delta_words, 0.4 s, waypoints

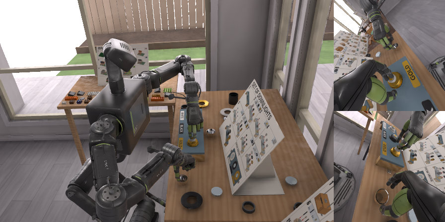R -6 871 897, -1 100 -1, 48 1 88, 54, tips 15 12 125, 24 81 125, 6 82 126, -10 40 66, -21 39 59. L 56 826 1123, 1 100 0, -2 0 100, 32, tips 15 -23 124, 24 -69 125, 6 -70 125, -10 -40 66, -22 -39 60. Base. Camera 1752, -4 52 85, 100 8 0

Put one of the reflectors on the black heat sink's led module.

R right 1 down 1 near 1 tipaway 0 open 1t500500500i500501500m500500500r500500500l500500499 L down 13 away 1 tipaway 1 open 3t500499500i499496501m500499500r500499499l500500500 B500500500
